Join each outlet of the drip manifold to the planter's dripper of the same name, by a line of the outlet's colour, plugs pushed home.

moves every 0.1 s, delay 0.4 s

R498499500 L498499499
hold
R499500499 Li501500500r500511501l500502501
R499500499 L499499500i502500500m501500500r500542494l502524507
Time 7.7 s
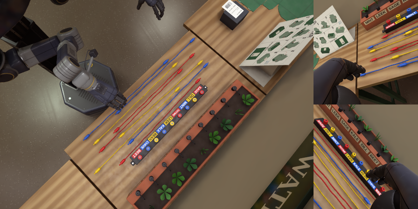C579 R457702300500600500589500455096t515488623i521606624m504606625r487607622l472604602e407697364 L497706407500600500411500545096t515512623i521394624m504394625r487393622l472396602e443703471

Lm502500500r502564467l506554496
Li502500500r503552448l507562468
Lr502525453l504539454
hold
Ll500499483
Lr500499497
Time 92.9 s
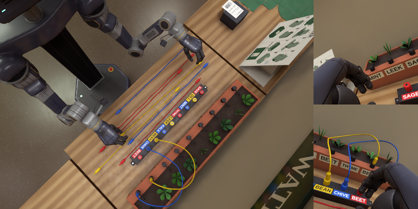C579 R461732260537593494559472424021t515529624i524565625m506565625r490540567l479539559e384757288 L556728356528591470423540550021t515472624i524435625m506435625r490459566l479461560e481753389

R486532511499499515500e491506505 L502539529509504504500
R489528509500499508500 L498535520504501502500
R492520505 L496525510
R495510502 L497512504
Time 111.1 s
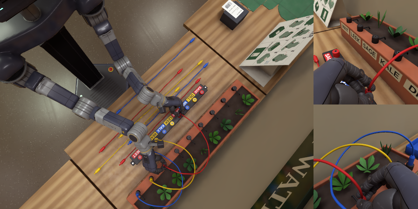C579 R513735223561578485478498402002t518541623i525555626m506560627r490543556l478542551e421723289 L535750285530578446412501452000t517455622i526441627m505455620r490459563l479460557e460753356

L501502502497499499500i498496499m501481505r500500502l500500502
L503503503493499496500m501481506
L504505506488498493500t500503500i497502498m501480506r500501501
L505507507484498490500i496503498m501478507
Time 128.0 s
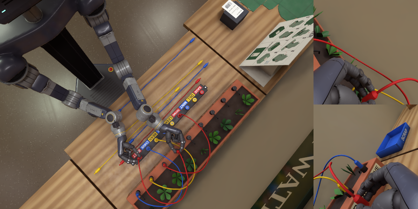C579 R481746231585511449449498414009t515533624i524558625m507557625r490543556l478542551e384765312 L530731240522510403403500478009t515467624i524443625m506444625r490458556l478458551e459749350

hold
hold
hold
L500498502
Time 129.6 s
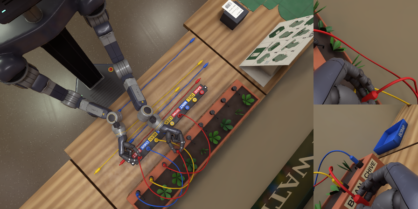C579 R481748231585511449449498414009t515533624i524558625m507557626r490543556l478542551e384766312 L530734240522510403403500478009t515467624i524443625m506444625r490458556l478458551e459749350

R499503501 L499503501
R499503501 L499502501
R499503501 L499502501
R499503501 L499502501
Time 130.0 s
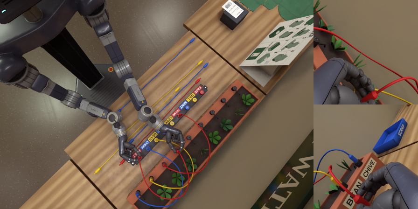C579 R481750231585511449449498414009t515533624i524558625m507557626r490543556l478542551e384766312 L530736240522511403403500478009t515467624i524443625m506444625r490458556l478458551e459750351

hold
R500501500 L499502501
hold
hold
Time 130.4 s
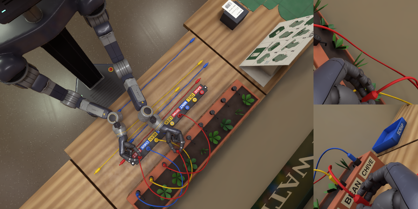C579 R481751231585511449449498414009t515534624i524558625m507557626r490543556l478542551e383766312 L530737240522510403403500478009t515467624i524443625m506443625r490458556l478458551e459750351

hold
R499503501 L499504501501500499500
R499505501499500501500t501522492i498490496m499489495 L499506501t502477492i497512496m500511495r500499499
R500508500498500501500t501523491i498489496m499488494 L499509501501500499500t502476491
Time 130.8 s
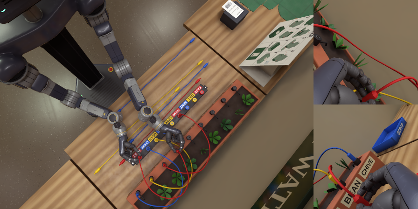C579 R481751231585511449449498414009t515534624i524558625m507557626r490543556l478542551e383766312 L530737240522510403403500478009t515467624i524443625m506443625r490458556l478458551e459750351

R500509500498500501500 L499512501501500498500i497513495m499512494
R500509500 L499511500i497514495
hold
hold
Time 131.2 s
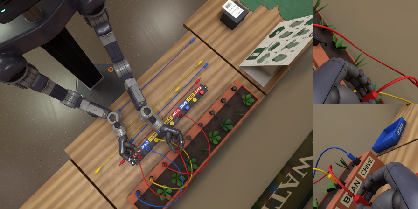C579 R481752231585511449449497414009t515534624i524558625m507557626r490543556l478542551e383766312 L530737240522510403403502478009t516466624i524442626m507443625r490458556l478458551e459750351

R500506500
Rt499517494i498491497m499491496 Lt501477491
R499503500t499506499i499497499m500497499 L499504501t500483494i499510496m499509496r500501502l500501501
R499500501501500502500t500499500i500501500m500501500 L499500501502500501500t499494498i500502498m500501498r500502506l501501503
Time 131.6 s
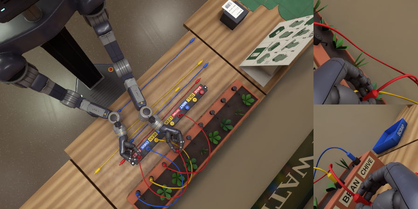C579 R481753231585510449449495414008t516534624i524558625m507557626r490543556l478542551e383766312 L530739241523509403403504478008t517466624i523442626m506443626r490457556l478458551e459750352

R500497500503500505500t500498500i500502500m500502500 L500497500506501501500t498504500i500495499m500493500r500503507l501502507
R501494500505500508500t500497500i500503500m500503500 L500494500510502502500t498505501i500494500m500493500r500501507l501501505
R501490500508500513500t500496500i500504500m500504500 L501491500516504502500t498505500i500494499m500493500l500501503
R501488500511500517500 L501488499520506503500i500497500m500497500r500499503l500500502
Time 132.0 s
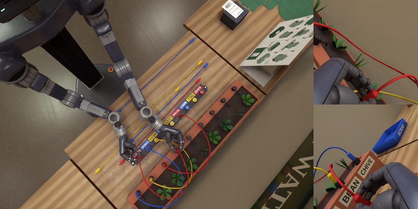C579 R481753231585511449449495414010t516533624i524559626m507557626r490543556l478542551e383766312 L530739241523510403403504478009t517466624i524442626m506443626r490458557l478459551e459750352

R502488500513500520500t500499500i500503500m500504500r500500501l500500501 L500488498523508503500t500501500i500499500r500500502
R503489500514499522500t499501500r500500503l500498504 L500489497526509504500i500501500m500501500l500500502
R504490500514499523500t499501500r500499503l501497504 L500491497528509504500i500501500
R503493499514499524500i499500500r500498507l500499504 L500493496528509504500
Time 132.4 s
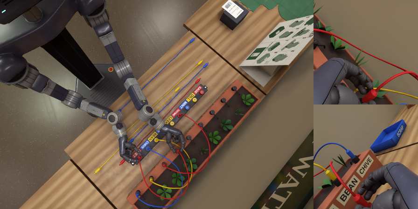C579 R481751231582529451449496414018t516529624i525563626m507561626r490543556l478542551e388764311 L531737240518529406402505483021t515471624i524435625m506435625r490460564l479460557e462747349

R502495499513499521500r500499504l501500502 L500495498524508503500l501500501
R500497499509500515500r500500504l500500502 L500496500518506502500
R499498500505500509500t499505500i500494500m499494500r500499504l501499504 L499498501511503502500t500495500i500504500m500505500
Rr500499503
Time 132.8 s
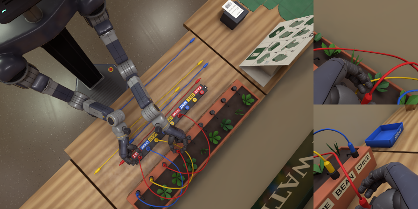C579 R482748231567564461451499413020t516529624i525565626m507564626r490542559l478539554e403754305 L531734239504564423400503497021t515471624i524435625m506436625r490460566l478461559e470732341

R499499501i500494499m499493499 L499499501t500495500i500505500m500505500
Rt500505500i500493499m500493499 Lt500495500i500505500m500505500
Ri500494500m500499499 Lt500495500i500505500m500505500
Rt500500499 Lt500499500i500505500m500500499
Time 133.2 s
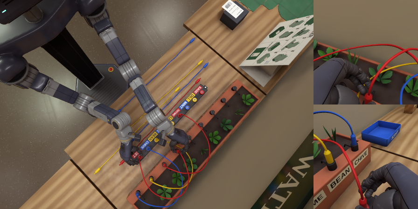C579 R482748231553580471452500412015t515531624i524562626m507562626r490540565l479539558e409748303 L531734239496580440400499505017t515469625i524437625m506438625r490460566l479461560e472722337

Rt500502499m500498499 Lt500500499i500505500m500499499
Rt502518494i498493497m499489496r500500499l500500499 Lt500496499i500501500m500503499
Rt503530488i497487494m499484493r500500497l501500497 Lt502479492i498508496m499511496r500500498l500500499
Rt504534484i496485492m499483491 Lt504466485i496514493m499517493r500500497l500500497
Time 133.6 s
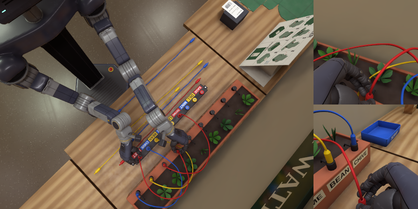C579 R482748231553580471452500412008t515534625i524555626m506559626r490540566l479539559e409748303 L531734239497580440400500505008t515465625i524443625m506442626r490460566l479461560e472722337

R500501500r500500497 L499501501t504466483i496515492m499517491
R500504500r500500497l501500497 L499504501t504467484i497515493r500500497
R500507500t504534483i496484493m497481490 L499507500t504466483i497516493m498519490r500500497l501499498
R501510500t505538479i496482491m496478488r500500497 L499511499t505463479i496518491m497521488l501499498
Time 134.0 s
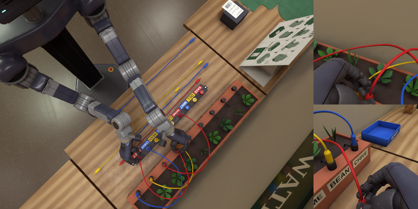C579 R482748231553580471452500412003t515537624i524553625m506558626r490540564l479539557e409748303 L531734239497580440400500505005t515464624i524445625m506442625r490460565l479461559e472722337

R502514501t506541476i496479490m497476487r500500497l500501498 L497514499t506459476i495520490m496523487r500500497l501499498
R502517502t507542474i497477488m499475486 L496518500t506458474i494521489m497524486l500500498
R502517504r500501498l500501498 L496519501i493520490r500499497l500500498
R500519504r500501498 L496522502l500500498
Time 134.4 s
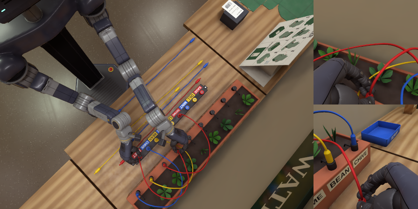C579 R482748231554579470452500412003t515538624i522555625m506558626r490540561l480539554e409749303 L530734239497579439400500505004t516462624i524445625m508441626r490460562l479460556e472722337

R499521503 L498524503
R498522502m498474485r499501499l500501499 L500522503m499526485r500499498l500499498
R498523500 L501523502
R499523498 L502523500
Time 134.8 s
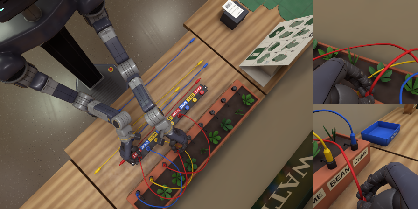C579 R482749231554578469451499413002t516539623i524554625m507559626r490540558l479540552e408750303 L529735239498579438400502505002t515460623i524445625m506440627r490459559l479460553e471725338

R501522498r500502499l500501500 L502523498i495522489r499499499
R502522498 L500523497
R503523499
R501523500 L499522499
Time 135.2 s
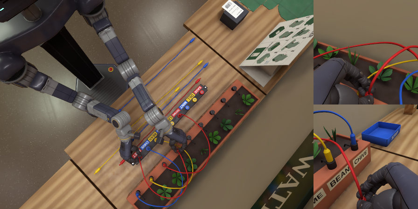C579 R482749231555577468452498412002t516539623i524554625m506559626r490541557l479541551e407750303 L530735239498578437400502505002t515460623i524444625m506440627r490458557l478459551e471725338

R501522501 L499522500
hold
hold
R500511500t505541476i494478489 L499511500t505461477i493521490r500499500
